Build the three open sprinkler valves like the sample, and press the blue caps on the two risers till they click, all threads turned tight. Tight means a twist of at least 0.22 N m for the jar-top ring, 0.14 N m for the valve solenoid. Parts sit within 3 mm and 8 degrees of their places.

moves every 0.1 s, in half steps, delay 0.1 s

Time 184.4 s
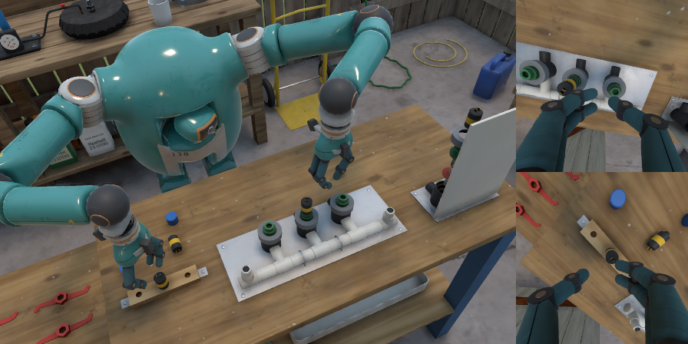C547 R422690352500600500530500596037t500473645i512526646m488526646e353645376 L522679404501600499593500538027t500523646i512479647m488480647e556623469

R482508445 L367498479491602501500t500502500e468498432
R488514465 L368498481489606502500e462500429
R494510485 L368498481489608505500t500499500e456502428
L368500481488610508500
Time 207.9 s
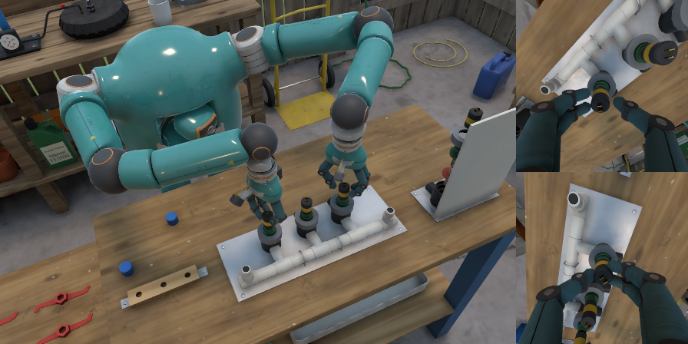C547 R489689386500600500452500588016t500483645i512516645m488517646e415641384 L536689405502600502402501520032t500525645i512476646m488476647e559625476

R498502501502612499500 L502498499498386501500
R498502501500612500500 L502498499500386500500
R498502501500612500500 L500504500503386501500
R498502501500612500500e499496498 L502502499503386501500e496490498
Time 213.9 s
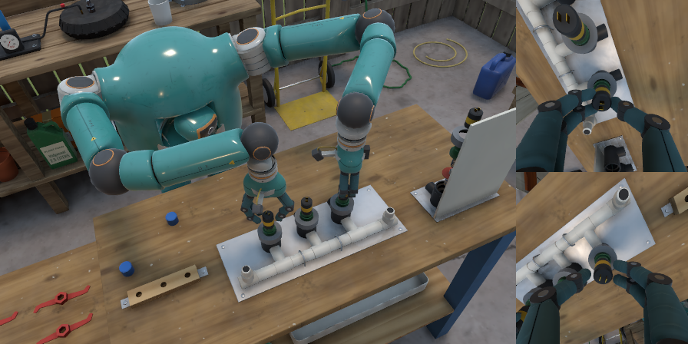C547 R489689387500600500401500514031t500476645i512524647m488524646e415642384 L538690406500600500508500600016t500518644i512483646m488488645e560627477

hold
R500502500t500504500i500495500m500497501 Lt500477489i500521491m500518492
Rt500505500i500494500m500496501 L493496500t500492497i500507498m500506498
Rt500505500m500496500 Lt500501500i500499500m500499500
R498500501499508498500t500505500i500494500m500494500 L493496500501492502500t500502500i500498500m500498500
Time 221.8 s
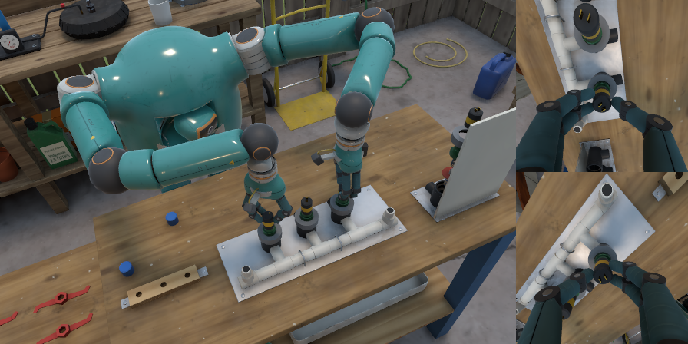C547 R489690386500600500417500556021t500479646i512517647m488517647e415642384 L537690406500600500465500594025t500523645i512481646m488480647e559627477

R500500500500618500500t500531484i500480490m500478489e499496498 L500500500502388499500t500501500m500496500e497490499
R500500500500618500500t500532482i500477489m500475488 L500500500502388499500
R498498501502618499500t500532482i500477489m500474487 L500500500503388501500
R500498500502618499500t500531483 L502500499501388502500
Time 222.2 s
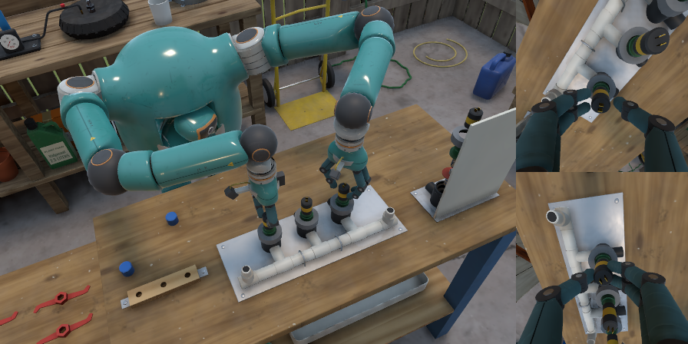C547 R489690386500600500491500600016t500483645i512515646m488517646e415642384 L536690405500600500407500537031t500525645i512477646m488476647e559625476

R500498500500618500500m500474488e498494501 L501502497502388499500e497490499
R500498500500618500500 L499500498502388499500
R500498500500618500500 L499498498500388500500
R500498500500618500500e500496500 L502502499503388501500
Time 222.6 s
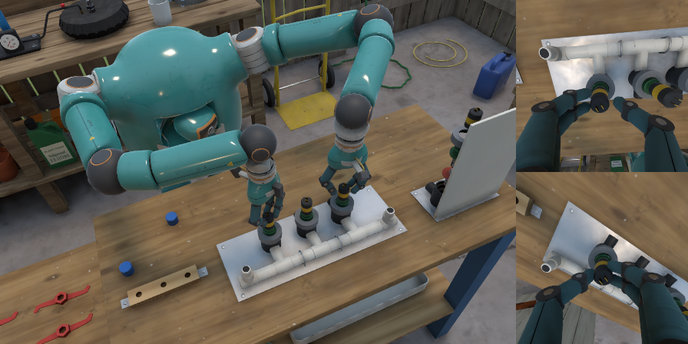C547 R488690386500600500571500570016t500483645i512515646m488517646e414642384 L536690405500600500410500456031t500525645i512477646m488476647e559624476

R500498500500618500500 L503500498503388501500
R500498500502618499500 L502500499503390501500e496490501
R500498500502618499500 L503500501502388499500
R500498500500618500500e498492501 L502500499502388499500
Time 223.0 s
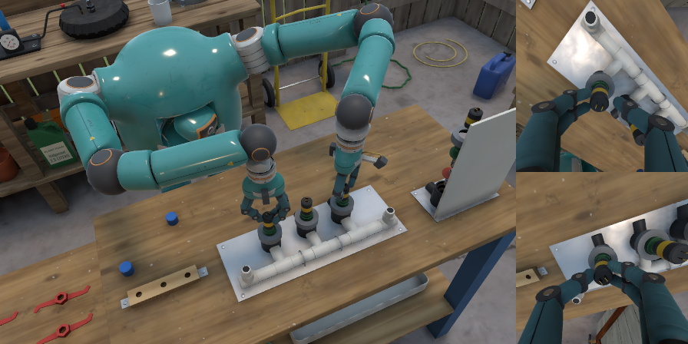C547 R488690387500600500599500490016t500483645i512515646m488517646e414641383 L537690405500600501472500404031t500525645i512477646m488476647e558622476

R500498500500618500500 L500500500500388500500
R499498498500618500500 L500500500500388500500
R499498498502618499500 L501502502503388501500
R499498498502618499500e500494500 L501500502503388501500e496490501
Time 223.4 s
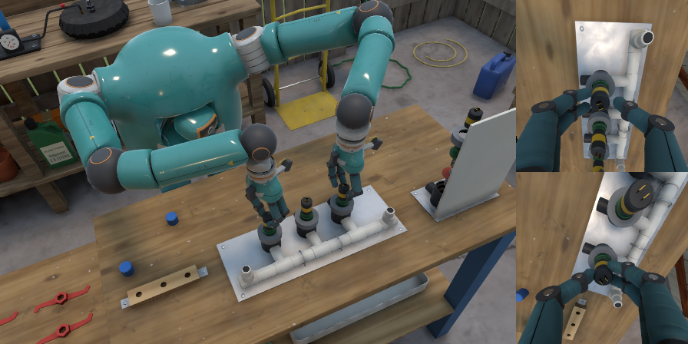C547 R489690387500600500556500417016t500483645i512515646m488517646e414641384 L537690405500600500553500415031t500525645i512477646m488476647e558622476

R499498498500618500500 L501500502503390501500
R499498498500618500500 L498498501502396499500
R499498498500618500500 L500500500500434500500
R499498498502618499500e500492500
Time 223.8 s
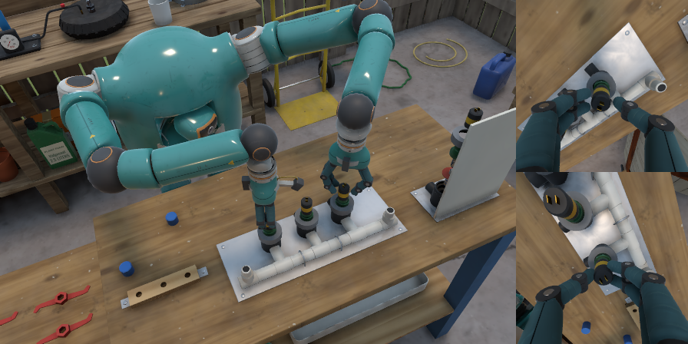C547 R489690387500600500471500404016t500483645i512515646m488517646e415640384 L537690405500600500597500476031t500525645i512477646m488476647e557620476

R497498499502618499500
R497498499500610500500
R497498499501570502500 L498500501
hold
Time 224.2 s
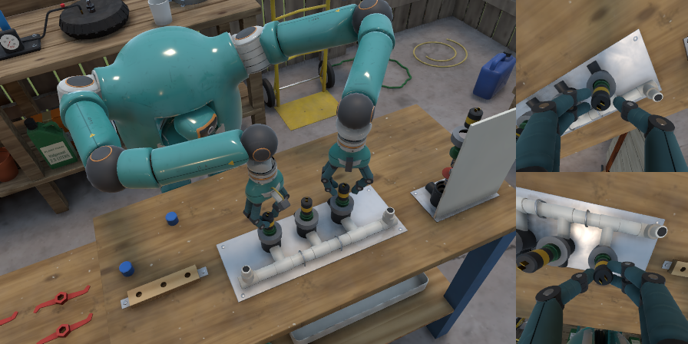C547 R489690387500600500411500455016t500483645i512515646m488517646e415640384 L538690405500600500598500480031t500525645i512477646m488476647e557620477

R498498501500504500500
hold
hold
Rt500524488i500483493m500479491 Lt500496500i500504500m500505500
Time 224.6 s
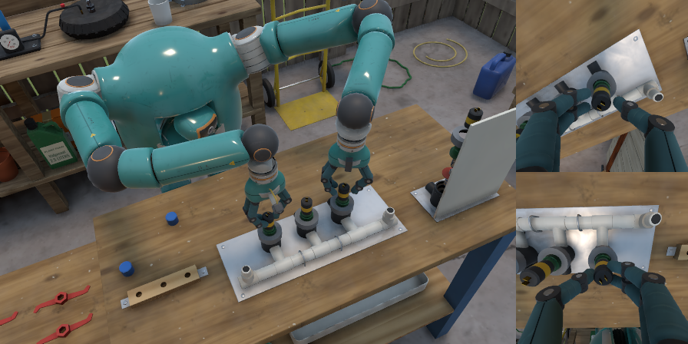C547 R489690387500600500408500460016t500483645i512515646m488517646e415640384 L537690405500600500598500480031t500525645i512477646m488476647e557620477

R497496502t500509497i500494498m500493498 L500502500
Rt500499500i500501500m500501500 Lt500496500i500504500m500505500
R498496501500490500500t500498500i500502500m500502500 Lt500496500i500504500m500505500
R498496501500450500500t500497500i500503500m500503500 Lt500496500i500504500m500505500
R497498502500406500500t500497500i500504500m500504500e496498498 L498498501500506500500t500498500i500499500m500505500
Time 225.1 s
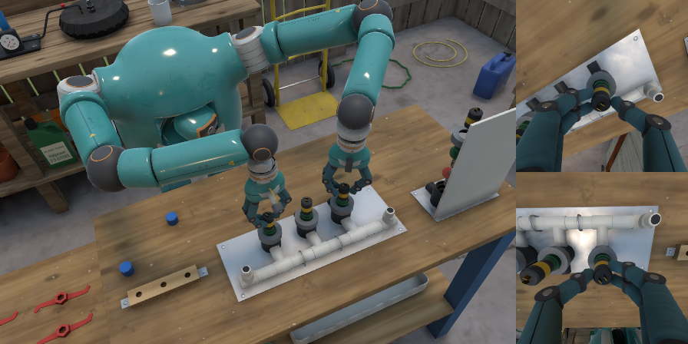C547 R489690387500600500411500454021t500480645i512517646m488519647e415640384 L538690405500600500598500480022t500520645i512480647m488482647e557620477

R497500502500386500500t500496500i500506500m500505500 L500500500500544500500t500501500i500499500m500506500
R498500501500384500500 L499500498500586500500t500494498i500505499m500504499e499498498
R500500500498382501500 L499500498499604498500t500481492i500514495m500512494
R500502500498382501500 L500500500497608499500t500472486i500523491m500520490
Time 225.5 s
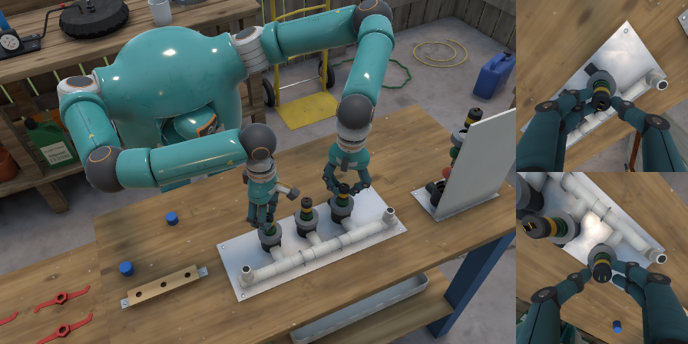C547 R489690387500600500475500403030t500476645i512523646m488523647e414640384 L537690405500600500581500441019t500519645i512481647m488486647e557621476

R498502501500382500500e499500498 L501500502498610501500t500477489i500520492m500518492
R498500501500382500500 L501498502498608501500t500477489i500520492
R499498498498382501500 L502498499497608499500t500475487i500523491m500520491
R500500500498382501500 L502498499497608499500t500472485i500525489m500522489e500500500
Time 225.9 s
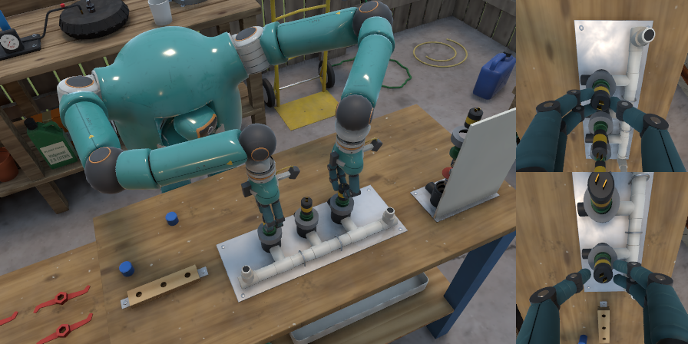C547 R488690387500600500559500419031t500475645i512524646m488524647e414640384 L537691405499600501513501401016t500517645i512481646m488486646e558623476

R502500499500382500500 L502498499497610499500t500471483i500526488m500523488
R501500497500382500500 L503498498497610499500
R501502497498382501500e500498500 L503498498496608501500t500471484
R502500499498382501500 L502498496496608501500
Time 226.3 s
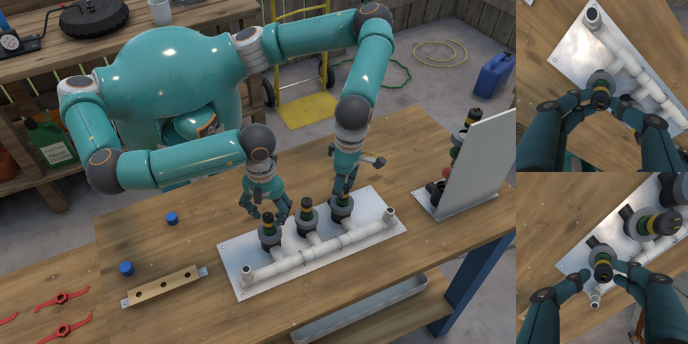C547 R488690387500600500600500495031t500475645i512524646m488524647e414641384 L536691406500600501437501423015t500516644i512482646m488487646e559624476

R502500499500384500500 L502498496496608501500e501502502
R501502497500392500500 L501498494496608501500
R501502497500430500500 L501498494496610501500
L501498494496610501500
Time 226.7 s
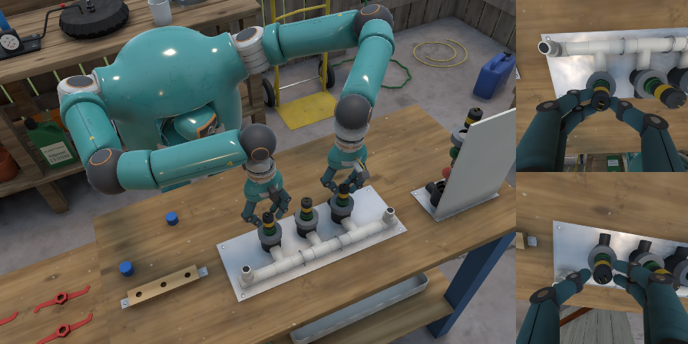C547 R488690387500600500573500569031t500475645i512524646m488524647e414642384 L537691406500600501400500492015t500516644i512482646m488487646e559625477

L500498493496608501500e498502501
L498498494498606501500
R499500498 L497498492498592501500
R499500498500500500500 L496498493498572501500
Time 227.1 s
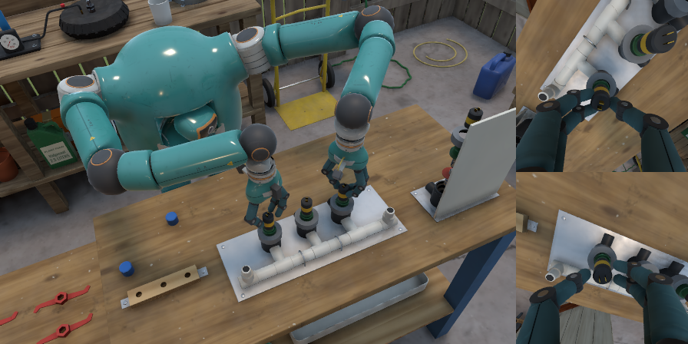C547 R489690387500600500570500572031t500475645i512524646m488524647e414642384 L537691407501600501424500565015t500517644i512482646m488487645e559626477

L496498493498542501500
Li500527488m500521490
L493496493498506501500
hold
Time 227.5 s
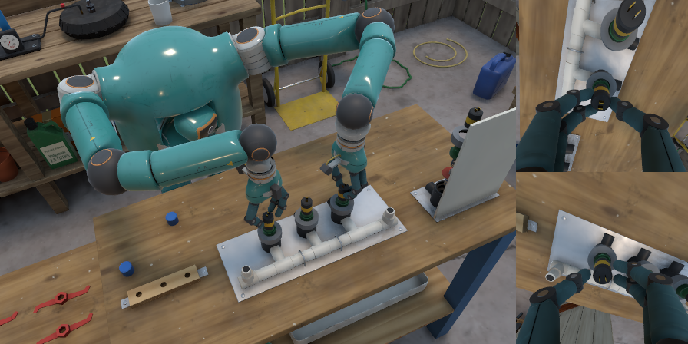C547 R488690387500600500569500572031t500475645i512524646m488524647e414642384 L538691407501600501442500582015t500517644i512481646m488488645e560627477

hold
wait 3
R498500497
Lm500519491
hold
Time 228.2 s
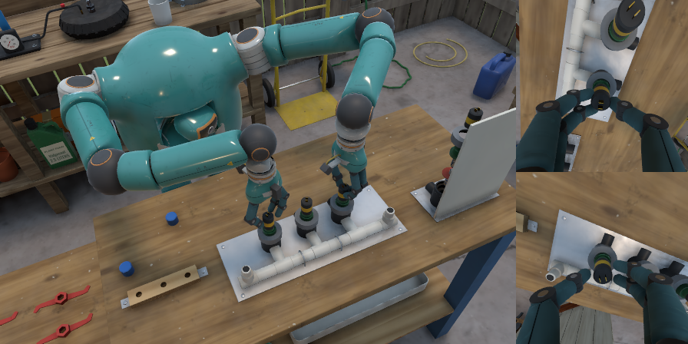C547 R488690386500600500570500572031t500475645i512524646m488524647e414641383 L538691407501600501443500582015t500517644i512481646m488489645e560627477

hold
R499502498t500505500i500496500m500495500 Lt500484493i500515495m500510496
R499504498 Lt500501500i500501500m500501500
Rt500505500i500496500m500495500 L493494493t500502500i500499500m500498500
Rt500505500i500496500m500495500 Lt500502500i500497500m500497500
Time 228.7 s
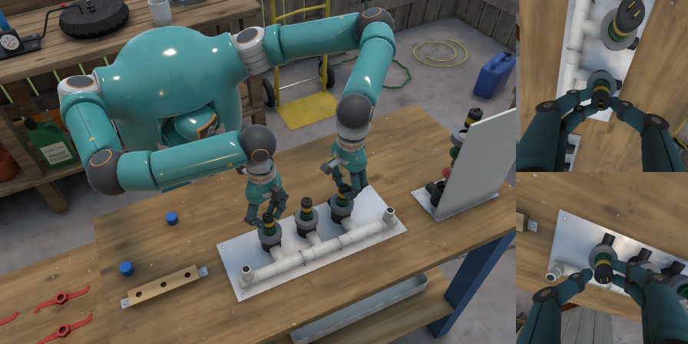C547 R488690386500600500570500572023t500480645i512520646m488520647e414642383 L538691406501600501443500582018t500519645i512480646m488488646e560627477

Rt500505500i500496500m500495500 L491496494t500502500i500496500m500496500
R498500501500508500500t500502500i500501500m500499500 Lt500507500i500492500m500488500
R498500501500546500500t500511495i500492497m500490496 Lt500511500m500483500
R498500501500588500500t500523489i500482493m500481492e500494500 Lt500509500m500483500
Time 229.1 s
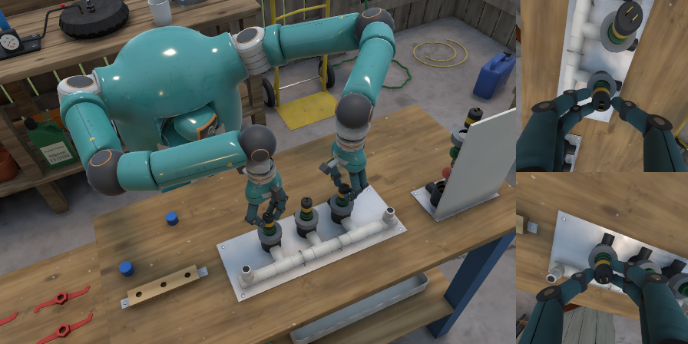C547 R488690386500600500579500561020t500482646i512520646m488519647e414642383 L537690406500600500444500583032t500525645i512474646m488478646e559627477

R498500501500608500500t500531482i500475489m500473487 Lt500505500i500497500m500491500
R498498501500612500500 L500496500m500498500
R500498500502612499500t500530483i500476490m500474488 L500484500
R500498500502614499500e500494500 L500470500m500502500
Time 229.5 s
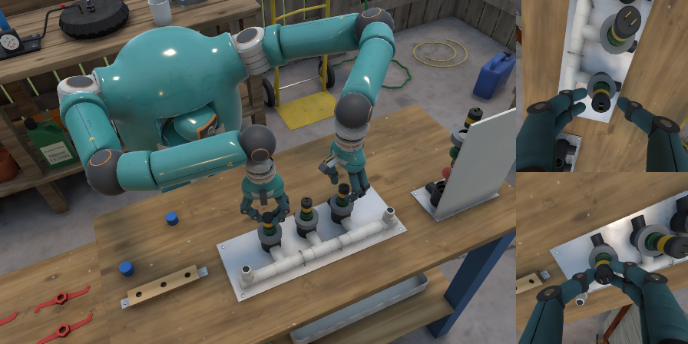C547 R488690387500600500599500484016t500484644i512518646m488517646e414642383 L537689406500600500444500583043t500530645i512471647m488469646e559626477

R500498500500614500500 L498460501
R502498499500614500500 L492456506e493480504
R502498499500614500500 L471462517e496478512
R501498497502612499500 L446472532
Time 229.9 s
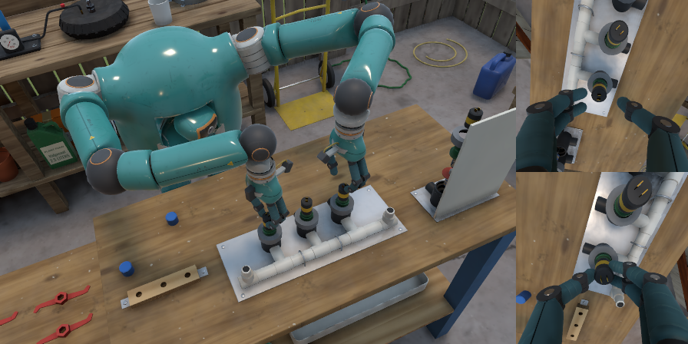C547 R488690387500600500553500415016t500484645i512517646m488517646e414641384 L534680407500600500444500583042t500530645i512471647m488470646e559622478

R501498497502612499500e497494499 L423484547
R501498497500610500500 L406490557
R499498496500596500500 L397496562
R499498496500574500500 L399502561
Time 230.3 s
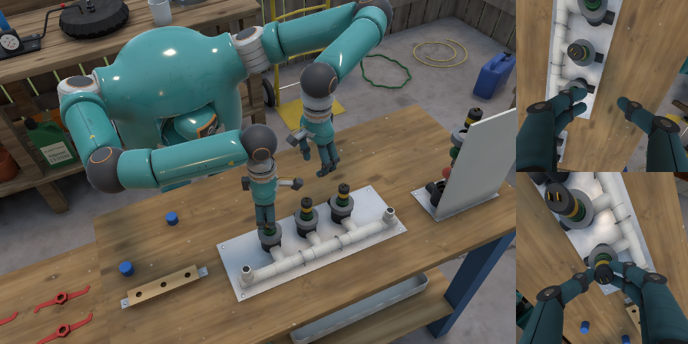C547 R489690387500600500479500402016t500484645i512517646m488517646e414640384 L514678419500600499444501583042t500530645i512471647m488471646e558620480

R498498497500544500500 L411506553
R495498496 L425510543503500501500e488482479
L450512529e490488482
Ri500480491m500472488 L471512517
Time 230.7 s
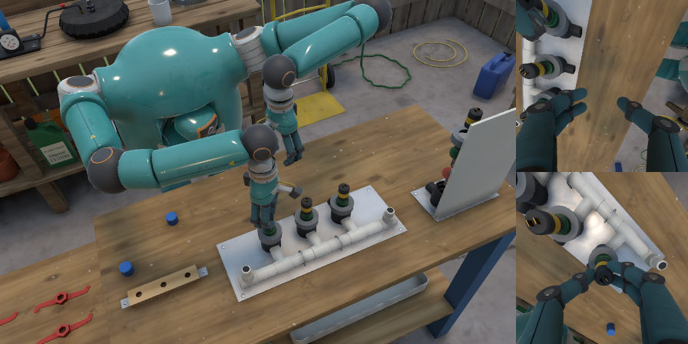C547 R489690387501600500463500407016t500484645i512515646m488518646e415641384 L499679428501600500444500583042t500530645i512471647m488471646e556617476

L486510507
hold
hold
hold
Rt500516493i500490496m500485495
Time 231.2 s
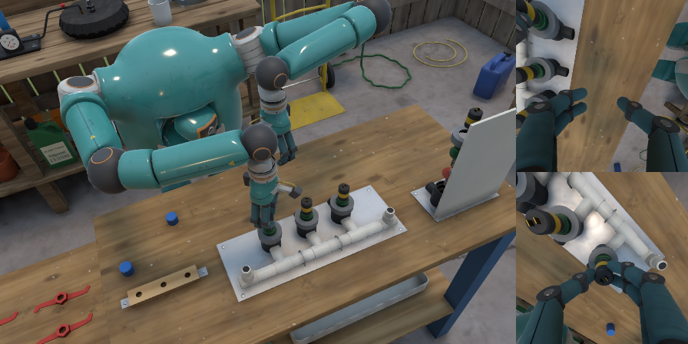C547 R489690387501600500463500407016t500484645i512515646m488518646e415641384 L497681429500600500444500583042t500530645i512471647m488471646e556617475

R493496497t500499500i500499500m500499500
Rt500499500i500502500m500501500
R494494499t500498500i500503500m500503500
R496482501t500498500i500504500m500504500
R497468499t500494500i500509500m500508500
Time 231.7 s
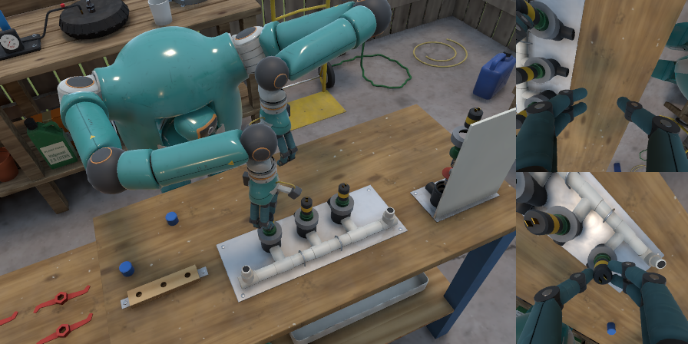C547 R489689387500600500461500408022t500480645i512518646m488520647e414640384 L497681429500600500444500583042t500530645i512471647m488471646e556617475

R497460499t500490500i500512500m500508500
R492462498i500510500 L497500499
R464470493500502500500t500495500i500505500m500504500e467478486 L485502496
R432478488 L467506491
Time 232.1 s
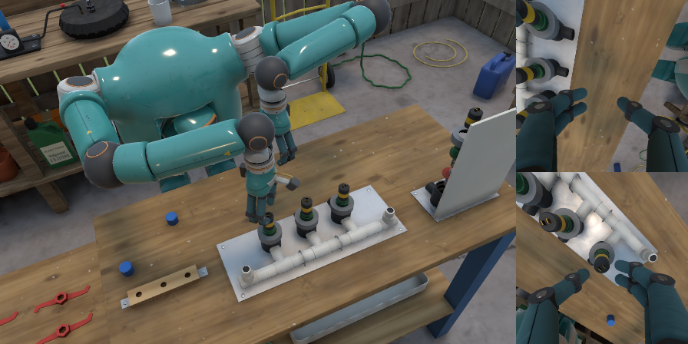C547 R487682387500600500461500408040t500471646i512528646m488528647e411635383 L496681429500600500444500583042t500530645i512471647m488471646e555617473

R398486482500502500500 L437512482
R376496478501504502500 L410518474
R367498475501504502500 L391520468
R363500477501504502500 L381522467e416492388
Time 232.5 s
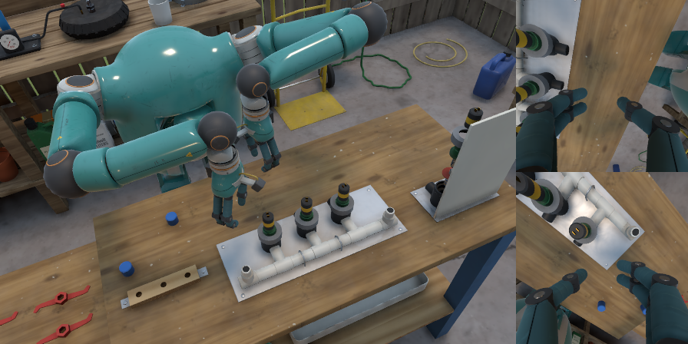C547 R464679383500600499458500409042t500470646i512529646m488529647e387636375 L481684425500600500444500583042t500530645i512471647m488471646e545616454

R364500478500506500500e365498493 L379524468e403494397
R366498477 L378524469e397502405
R366500477501504502500 L378524469501500502500e392510416
R369504478501506502500 L378526467e388514428
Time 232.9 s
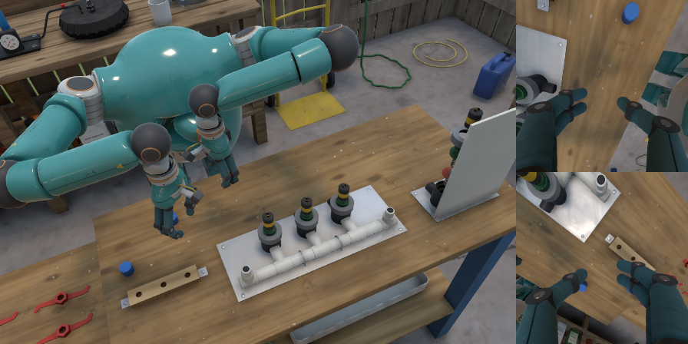C547 R434679378501600499455500410042t500470646i512529646m488529647e357635376 L454689417501600500444500583042t500530645i512471647m488471646e522616433

R373514477501506502500 L384534468e389520440
R383526480501504502500 L390540470
R402560484501504502500 L412554477
R426582487500504500500 L438558484
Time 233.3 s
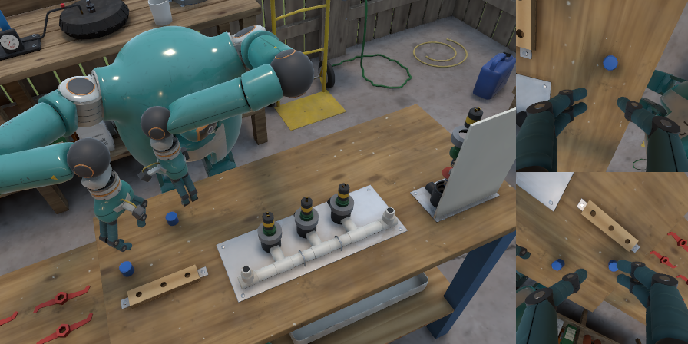C547 R408684373500600500452500412042t500470646i512529646m488529647e332637386 L430697410501600501444500583042t500530645i512471647m488471646e499622422

R454596493501504502500 L468552493
R477592494500504500500 L488538496499498503500
R491570497 L499522498
R497546499
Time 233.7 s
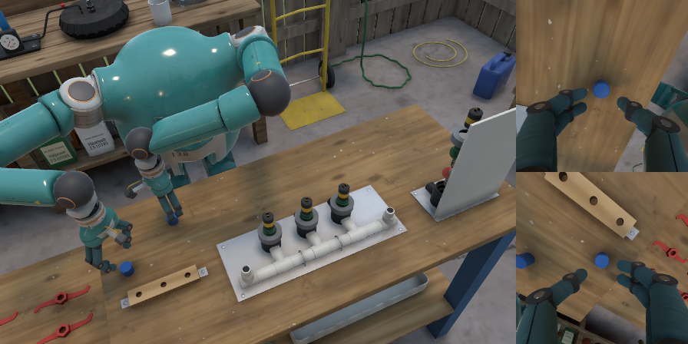C547 R399703372500600500449501414042t500470646i512529646m488529647e326643390 L424708408500600500443500582042t500530645i512471647m488471646e495628419

R500524500 L500502500
R500510500
hold
hold
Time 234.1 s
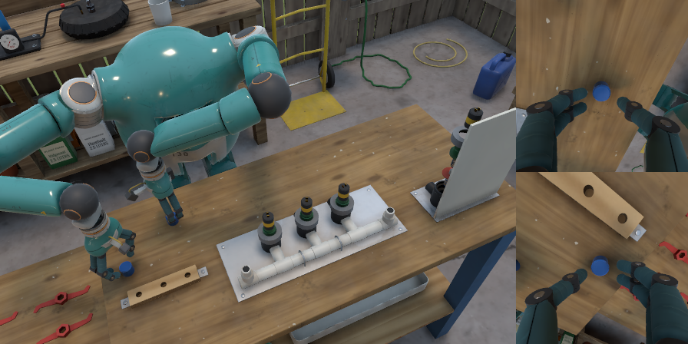C547 R398708372501600500449500414042t500470646i512529646m488529647e326644389 L424708408500600500443500582042t500530645i512471647m488471646e495628419

hold
R500500500
hold
R501500502
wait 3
R501502504t500503499i500499500m500498499 L499502498i500501500
R501506509t500511497i500492499m500491498 L498506497t500491498i500507498m500506499
R502514506t500503499i500498500m500497499 L497514499t500497500i500503500m500502500
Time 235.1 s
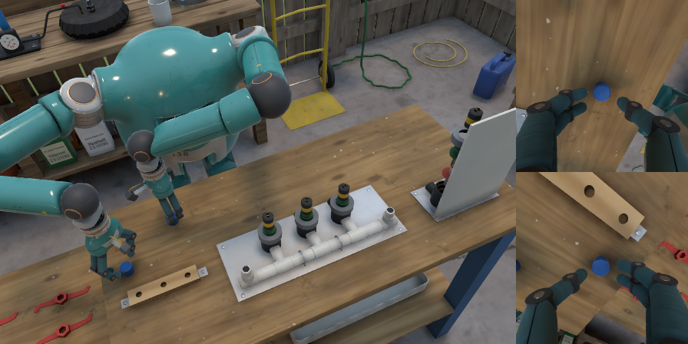C547 R399708373501600500449500414040t500471645i512529646m488528646e326644389 L424708408500600500443500582042t500530645i512471646m488471646e494629419

R501522502t500511497i500491498m500491498 L498524501t500492499i500506499m500506500
R500524500t500497502i500501501m500502501 L500526500t500483495i500514497m500514497
R500522500m500502501 L499524498t500498500i500502500m500501500
R500516500 L499518498t500505502i500496501m500498501
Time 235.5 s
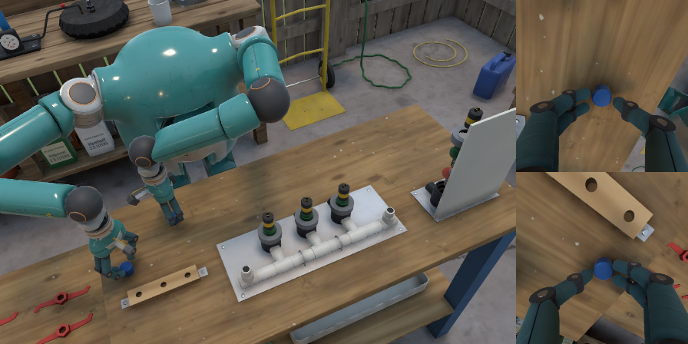C547 R399713373501600500449500414028t500478644i512523646m488523646e326646389 L423713408500600500443500582020t500517642i512481645m488480645e494632418

R500512500 L500514500t500512504m500493503
R500508500 L501512502t500510503i500493502m500495502
L500504500t500504501i500498501m500498501
Lt500500499
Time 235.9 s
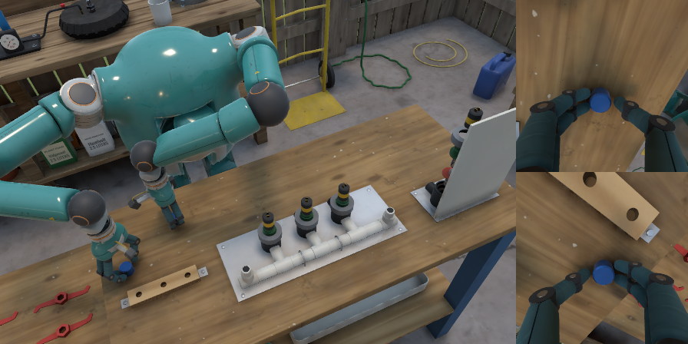C547 R399715373501600500449500414034t500474646i512525647m488525646e326647389 L423716408500600500443500582036t500528646i512474647m488474647e493633418

Lt500498500
Rt500505500i500495500m500496500 Lt500495500i500505500m500505500
L500500500t500495500i500506500m500506500
R499502498t500506500i500495500m500495500 L500502500t500495500m500506500
Rt500506500i500494500m500495500 Lt500494500i500506500m500506500
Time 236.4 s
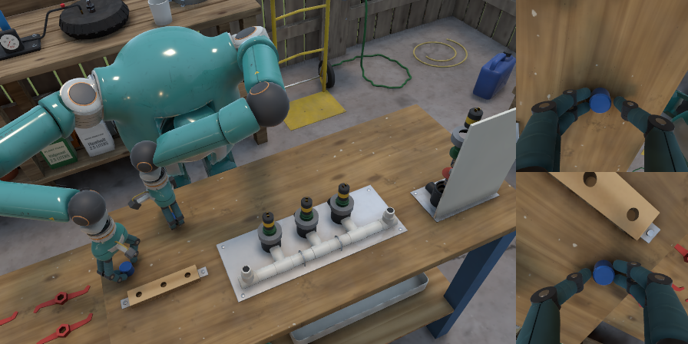C547 R399715373501600500449500414027t500478646i512522647m488523646e326647389 L423716408500600500443500582028t500524646i512478647m488478647e493633418

R500498500t500501500i500495500m500500501 L500498500t500495500i500506500m500506500
R500484500t500502500i500499500m500499500 L500482500t500499499i500501499m500502499
R503466501t500514494i500491496m500490496e504478499 L503462501t500487495i500510496m500511496
R512436499500498500500t500524489i500484493m500482493 L507426500500498500500t500475488i500519492m500520491
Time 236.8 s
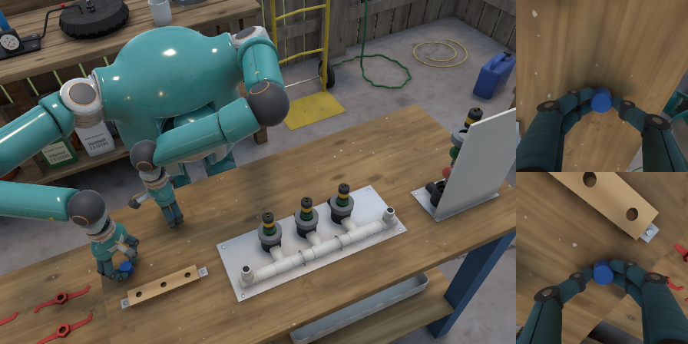C547 R399713373501600500449500414025t500479646i512520647m488522647e326645389 L423713408500600500443500582025t500522646i512481647m488480647e494631419

R522412497500494500500t500522490m500483494 L513396498500494500500t500466482i500525489m500526488e518434519
R542410494500490500500t500523489i500483493m500481493 L529380497500490500500t500468483
R565424489501486502500 L547382497502488499500i500525489m500526488
R592448486501484502500t500522490 L570402493502484499500
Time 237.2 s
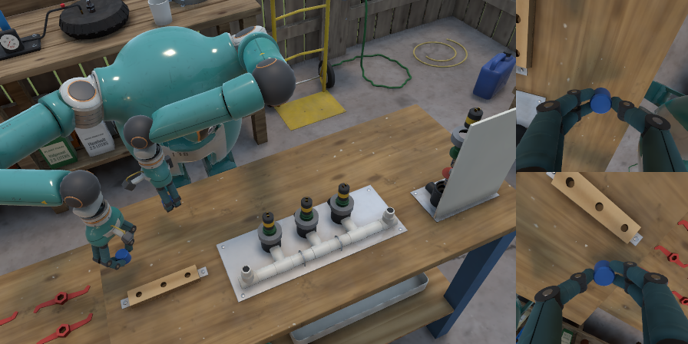C547 R406695372501600500454500411021t500482645i512518646m488521646e334641384 L428690408500600500439500579020t500519644i512482646m488481646e502617424

R612470484498484501500i500484494 L591430491500480500500
R621488483498484501500 L611462490500478500500e593480548
R625496481500484500500 L627486488502478499500
R625500481500484500500t500523489i500482493m500479492 L634498487501476497500
